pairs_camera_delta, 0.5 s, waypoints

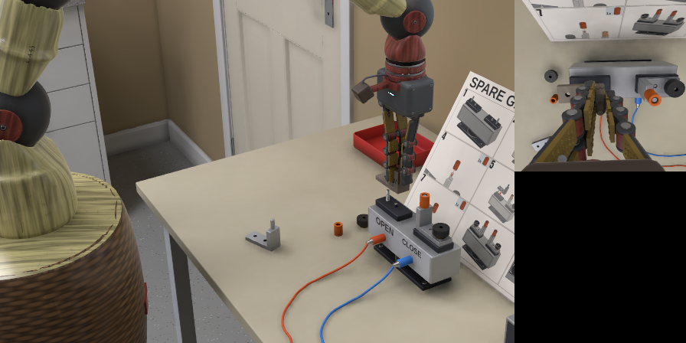R 247 0 1458, 5 88 47, 46 40 -79, 11. Base. Camera 871, -5 -88 -47

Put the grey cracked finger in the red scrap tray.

position x=+2 y=-83 z=+178 rotation rx=-0.6 ry=-5.8 rz=-3.0 grip=-4 | base forward=+0 left=+0 turn_left=+0.0
